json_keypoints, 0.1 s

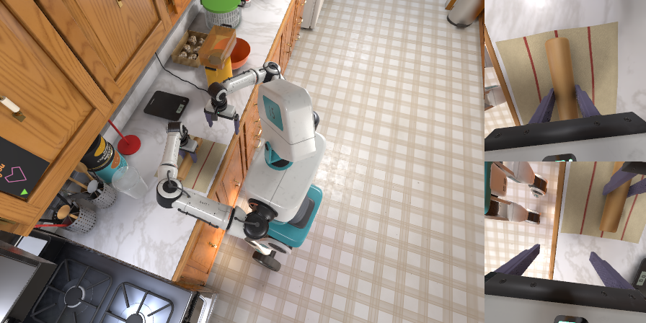R 418 -156 98, 0 0 -100, 99 14 0, 128. L 513 38 24, 0 0 -100, 99 15 0, 49. Base. Camera -51 427 1173, 25 -38 -89, -88 -47 -4
{"right": {"points": [418.3, -156.2, 218.1, 345.1, -167.1, 98.1, 491.6, -145.6, 98.1]}, "left": {"points": [512.7, 39.0, 143.7, 547.1, 43.6, 23.7, 478.5, 33.2, 23.7]}, "base": [0.0, 0.0, 0.000]}

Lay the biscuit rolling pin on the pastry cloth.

{"right": {"points": [418.1, -156.2, 218.2, 345.0, -167.0, 98.2, 491.4, -145.6, 98.3]}, "left": {"points": [513.0, 38.4, 144.2, 556.3, 44.5, 24.2, 469.9, 31.6, 24.1]}, "base": [0.1, 0.0, 0.000]}
